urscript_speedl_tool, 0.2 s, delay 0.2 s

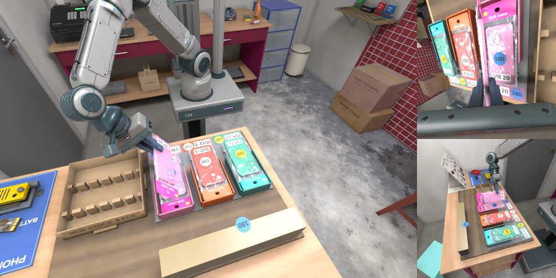R -157 447 383, 52 84 14, -82 54 -21, 10. Base. Camera 595, -1 73 69, 100 1 0

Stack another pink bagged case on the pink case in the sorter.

speedl(in_tool([0.002, 0.000, -0.003, 0.00, 0.00, 0.00]), a=5)
rq_move(238)
set_base([0.000, 0.000, 0.00])
